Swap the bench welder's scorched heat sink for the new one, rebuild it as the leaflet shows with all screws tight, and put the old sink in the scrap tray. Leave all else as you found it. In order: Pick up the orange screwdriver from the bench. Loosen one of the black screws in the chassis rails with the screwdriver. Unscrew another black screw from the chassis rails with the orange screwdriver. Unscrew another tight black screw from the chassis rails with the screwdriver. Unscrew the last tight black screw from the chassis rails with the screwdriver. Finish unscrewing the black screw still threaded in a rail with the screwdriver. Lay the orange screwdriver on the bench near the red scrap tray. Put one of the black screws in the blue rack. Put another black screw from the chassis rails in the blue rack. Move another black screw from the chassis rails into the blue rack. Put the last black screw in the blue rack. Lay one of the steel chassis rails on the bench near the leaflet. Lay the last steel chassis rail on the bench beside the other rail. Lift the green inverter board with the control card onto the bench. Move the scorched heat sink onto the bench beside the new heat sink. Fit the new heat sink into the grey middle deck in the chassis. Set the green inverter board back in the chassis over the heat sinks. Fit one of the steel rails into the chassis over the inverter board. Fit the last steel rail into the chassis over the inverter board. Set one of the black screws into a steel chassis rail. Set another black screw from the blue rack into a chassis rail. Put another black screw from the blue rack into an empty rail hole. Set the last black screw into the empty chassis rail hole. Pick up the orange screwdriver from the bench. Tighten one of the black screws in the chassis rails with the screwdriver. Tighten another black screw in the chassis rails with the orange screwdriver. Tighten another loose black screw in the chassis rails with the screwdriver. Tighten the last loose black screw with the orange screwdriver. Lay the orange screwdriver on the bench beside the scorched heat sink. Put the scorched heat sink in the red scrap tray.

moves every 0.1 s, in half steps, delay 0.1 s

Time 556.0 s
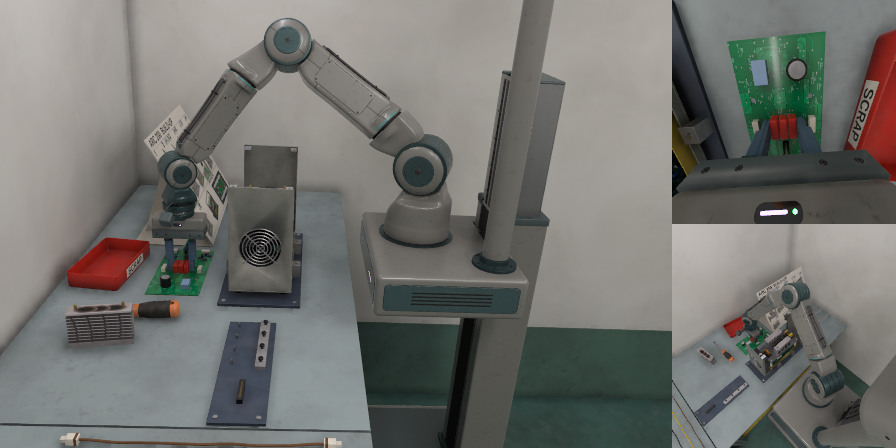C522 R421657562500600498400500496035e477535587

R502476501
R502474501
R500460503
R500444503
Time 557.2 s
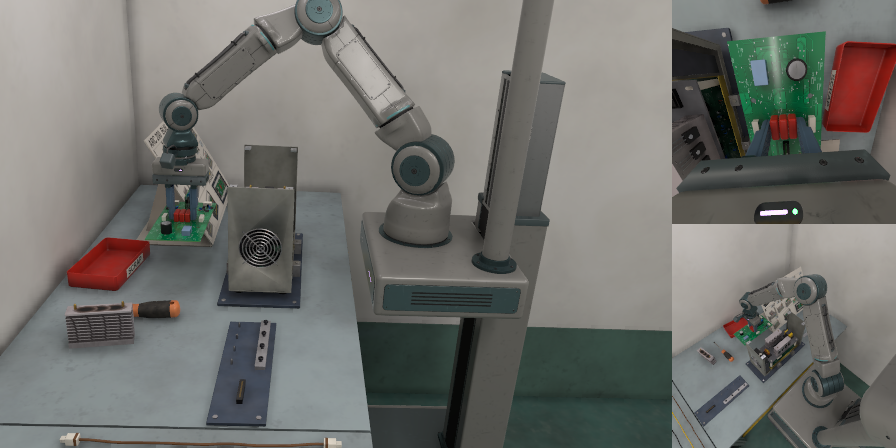C522 R423624564500600498400500496035e493518589

R522444511
R523442512
R522442511
R521444513
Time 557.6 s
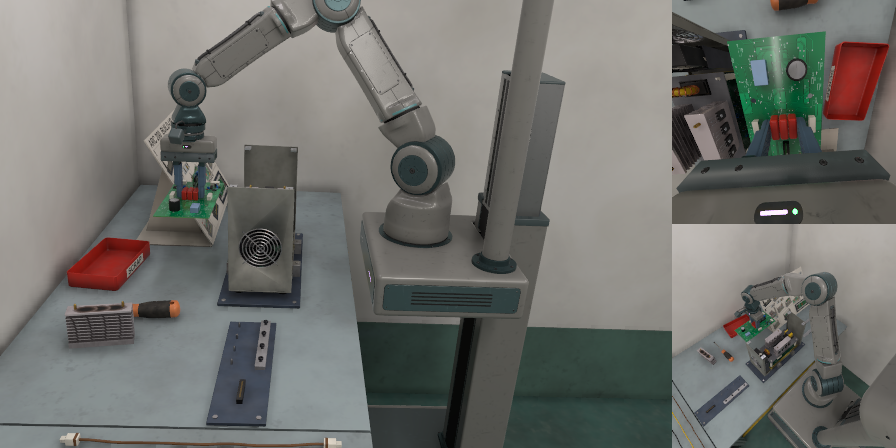C522 R428612567500600498400500496035e502511589

R527458517
R536472522
R542478523
R543478519500500500500
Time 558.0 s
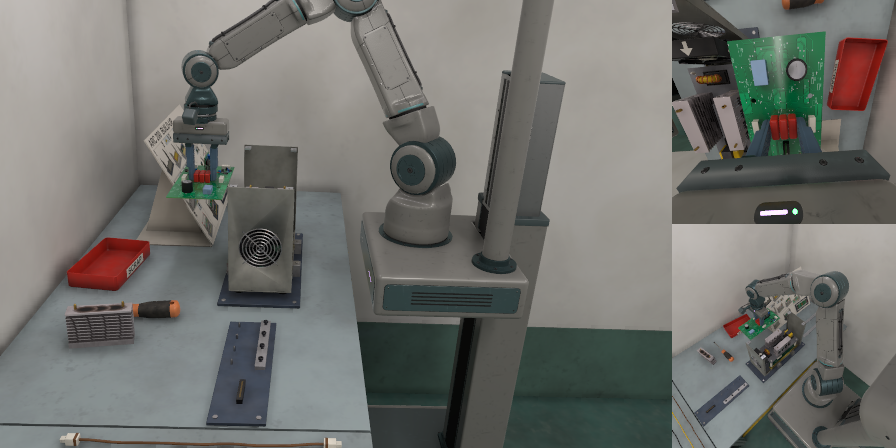C522 R436605571500600498400500496035e512506588

R543486516
R542496514
R543502512
R546502509
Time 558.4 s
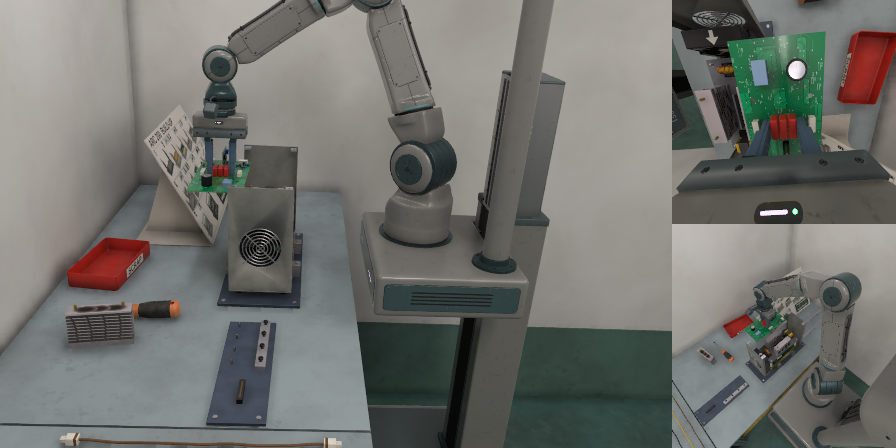C522 R446603574500600498400500496035e521502585

R548502505
R550502502
R552502501
R552500501
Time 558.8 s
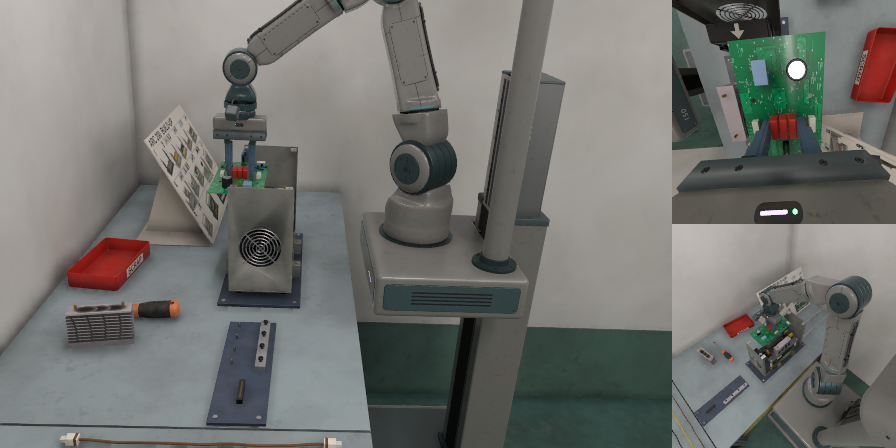C522 R456604575500600498400500496035e530498580

R552500501
R550500502
R536504502
R519508501
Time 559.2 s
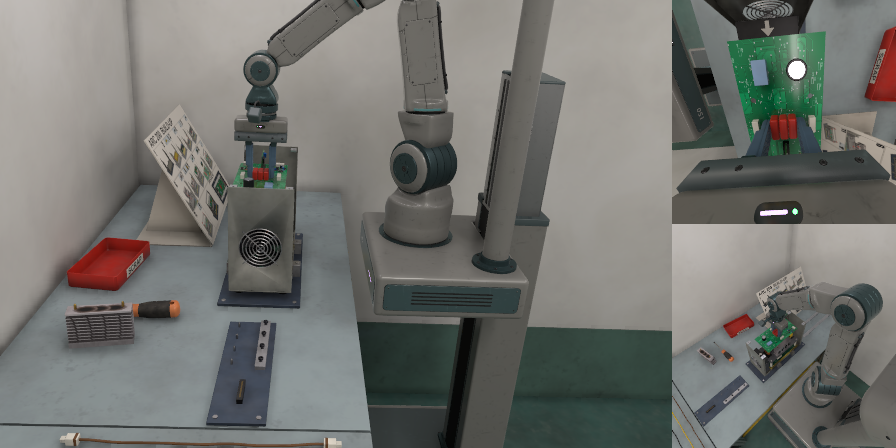C522 R466605575500600498400500496035e538496573

R509510501
R507510500
R506510499
R501512498
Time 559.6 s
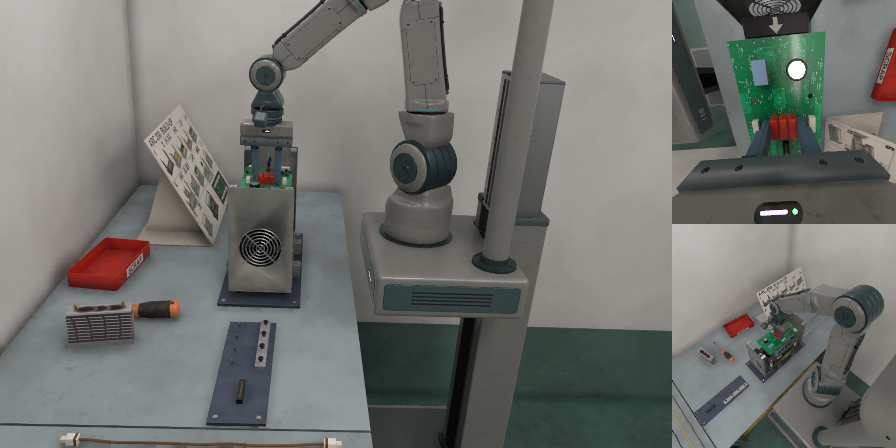C522 R467607575500600498400500496035e538496573

R500514497
R501512498
hold
hold
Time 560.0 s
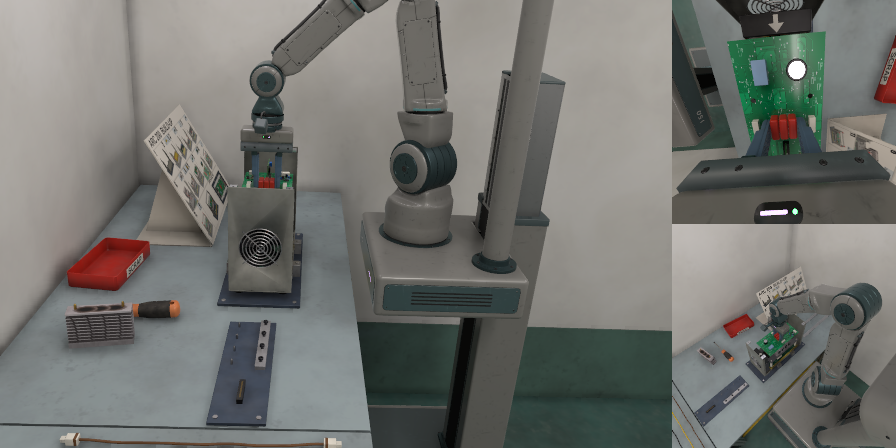C522 R468610575500600498400500496035e536496574

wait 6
R500500500
R501502498
R501504498
R500506500
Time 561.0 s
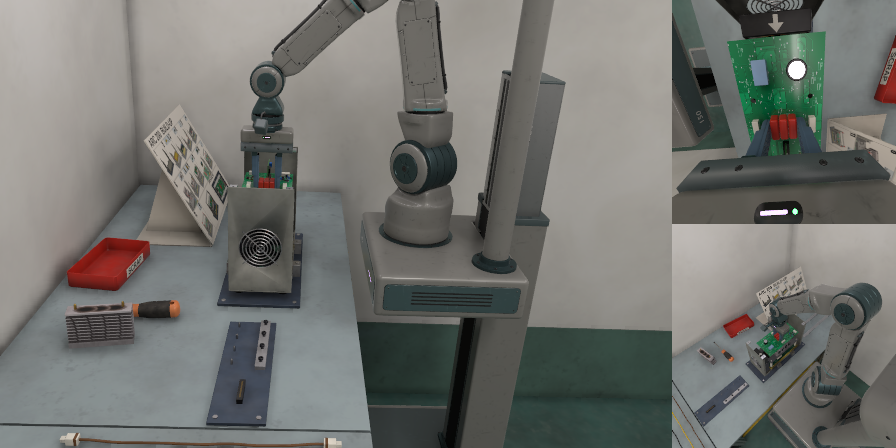C522 R468610574500600498400500496035e536496574

R499506502
R499504502
R500504500
R498504499
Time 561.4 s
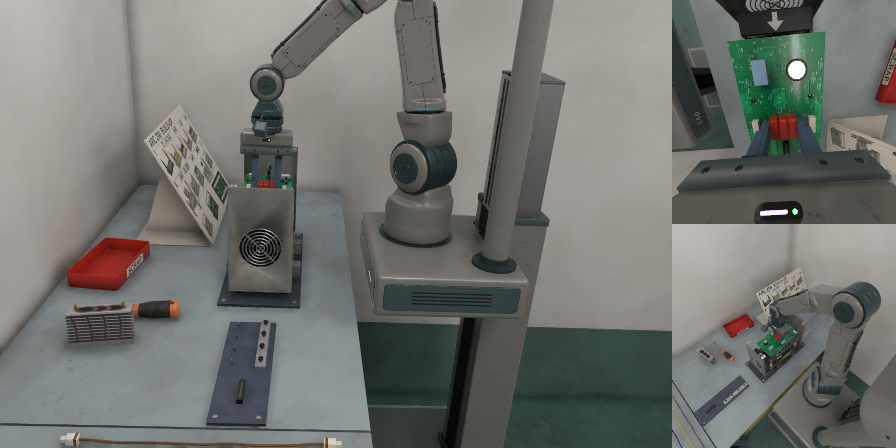C522 R467611575500600498400500496035e535497576

R498504499
hold
hold
hold
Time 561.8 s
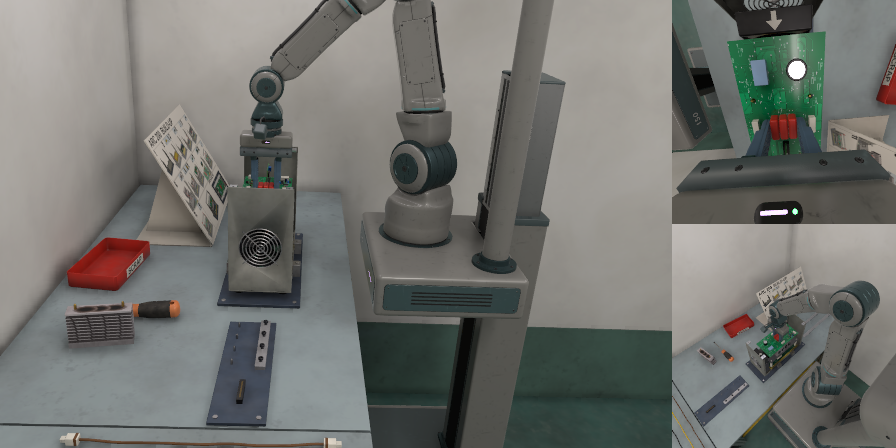C522 R467612574500600498400500496035e534497576

R500500500
R500502500
R501504498
R501504498
hold
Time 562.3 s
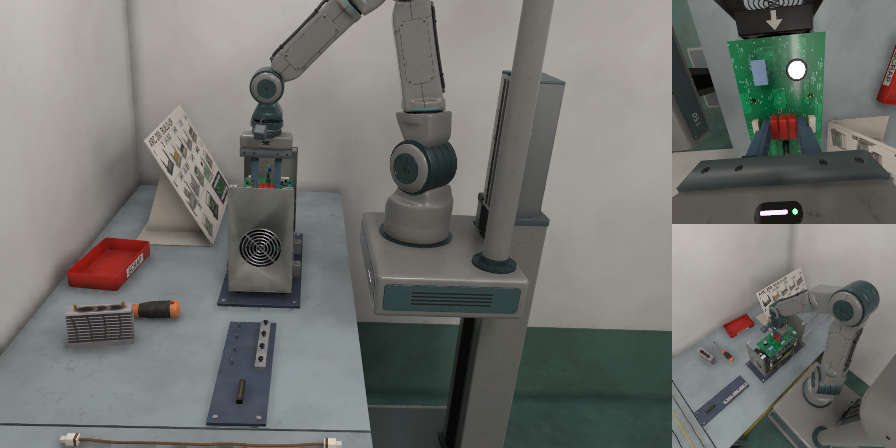C522 R467613574500600498400500496035e534497577

R500500500
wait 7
R502502501
hold
R502504501
hold
R502506501
hold
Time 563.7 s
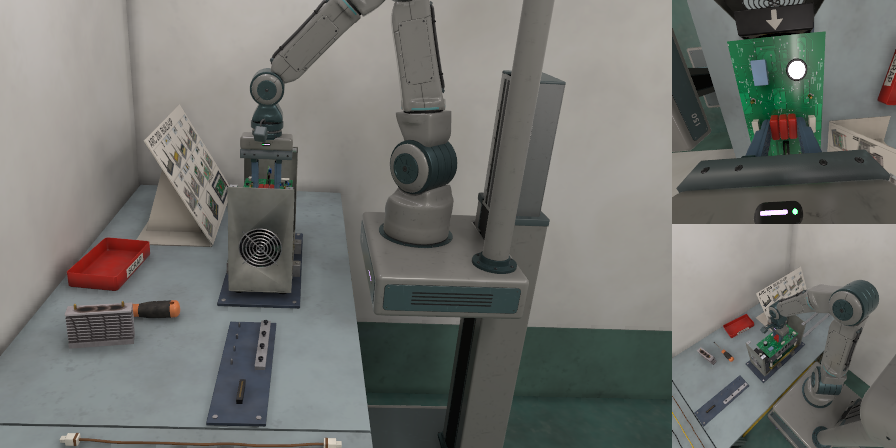C522 R467614574500600498400500496035e533497577

hold
R500502503
R500500503500500500514
R500500503500500500512
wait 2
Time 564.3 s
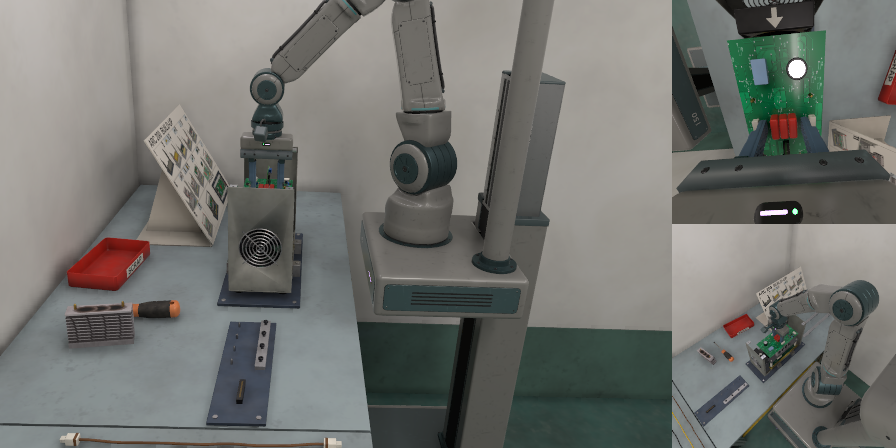C522 R467614575500600498400500496047e533497577

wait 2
R500490500
R500482500
R501478498
R501478498
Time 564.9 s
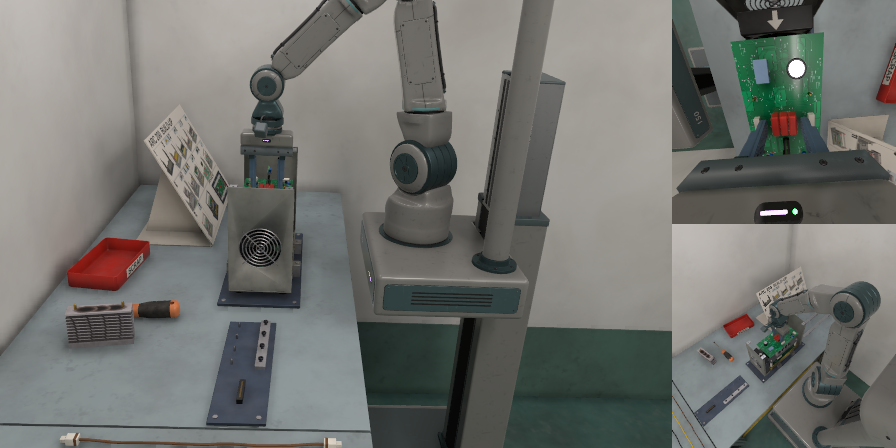C522 R468610575500600498400500496047e536496575

R502478501
R499476504
R497464515
R497450525
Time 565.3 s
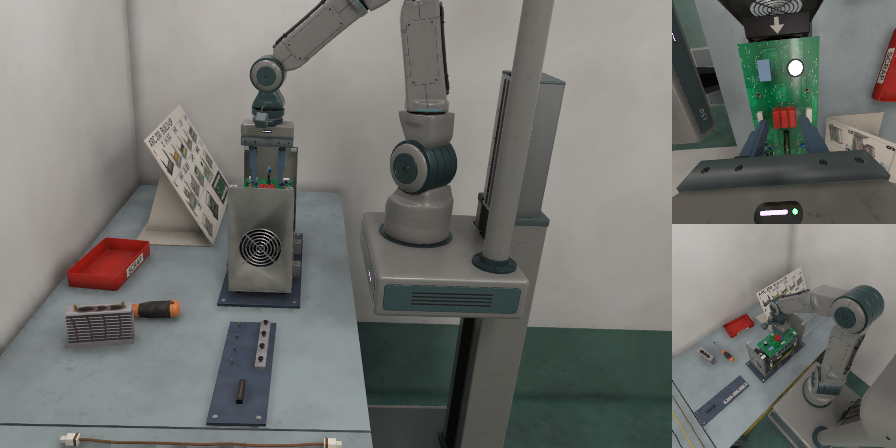C522 R467604576500600498400500496047e539496571

R499444529
R501448533500500500497
R499464539
R497480548500500500496
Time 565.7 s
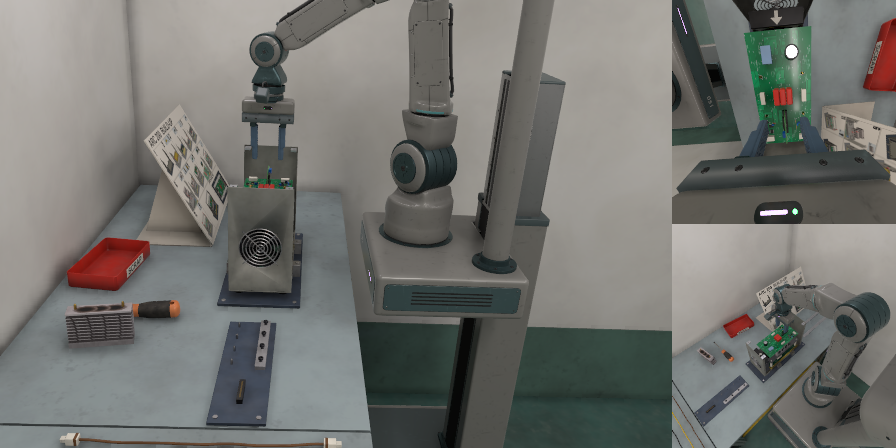C522 R467594583500600498400500496044e544495567

R495488554
R495486554500500500497
R495486551
R494486552500500500497
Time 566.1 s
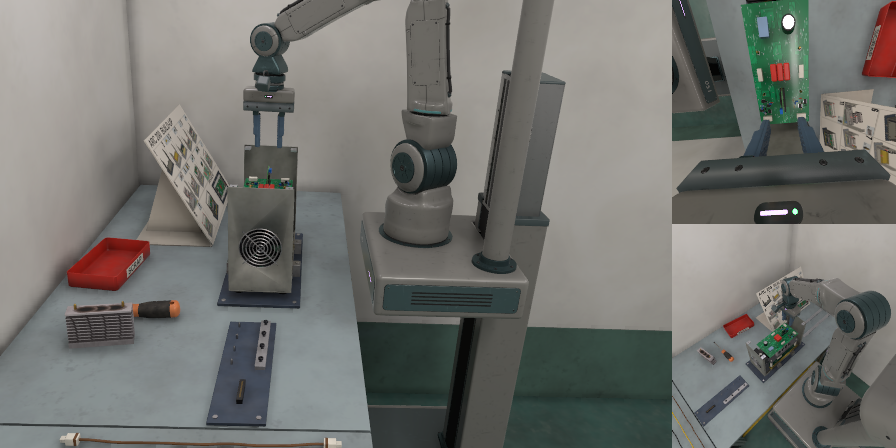C522 R466591595500600497400500496039e542495570

R494488552
R495490551
R498494530
R500498510
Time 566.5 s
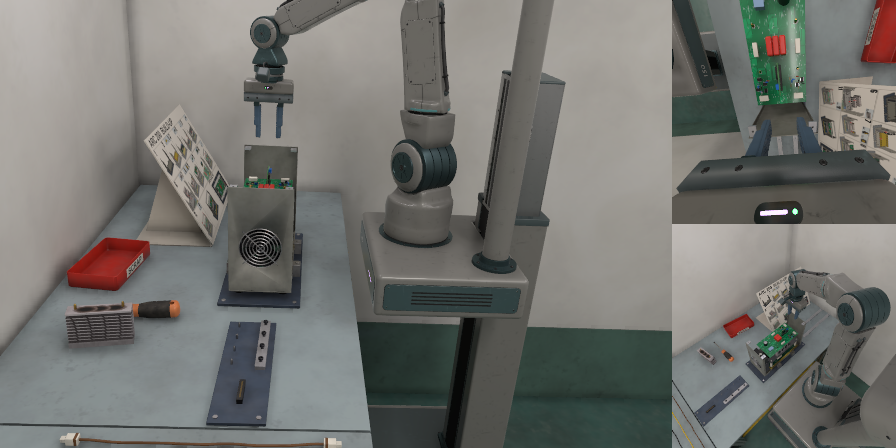C522 R465589604500600497400500496036e541496574

hold
hold
hold
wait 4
R496504526
